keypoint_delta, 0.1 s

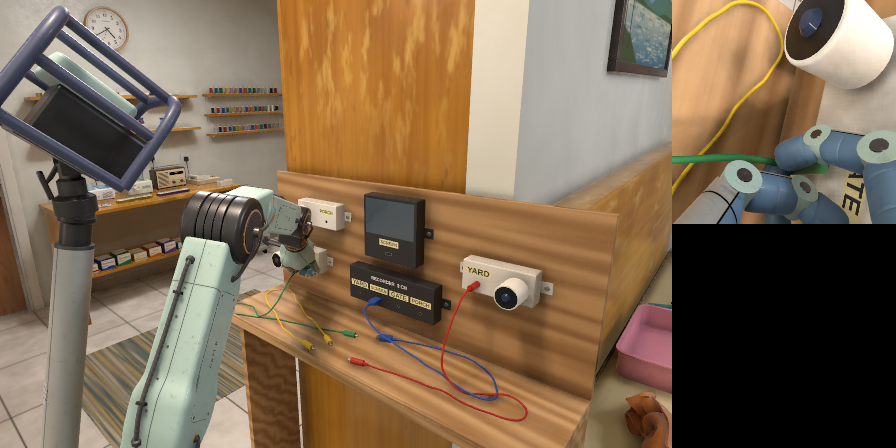R -111 451 1135, -1 77 64, 78 -40 48, 14, tips 0 28 101, 8 -2 129, -8 -1 129. Base. Camera 1393, -1 27 96, 100 3 0

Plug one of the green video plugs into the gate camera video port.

R506500508497502497504498501t500500500i483500488m518501488 B500500500
